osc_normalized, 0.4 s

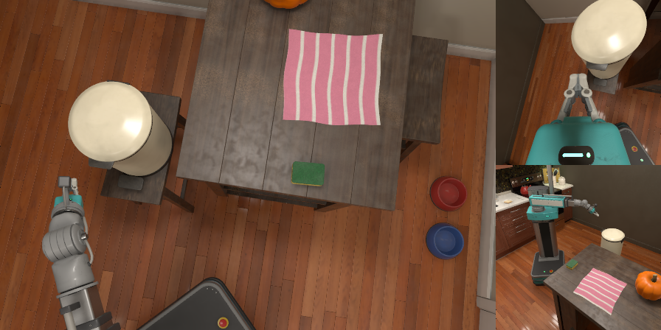R 246 659 218, 22 75 -63, 84 -47 -26, 0. Camera 536 304 1203, 9 13 -99, 81 -59 0

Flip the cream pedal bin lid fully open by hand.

[0.002, 0.000, -0.263, -0.034, 0.010, 0.000, 1.00]
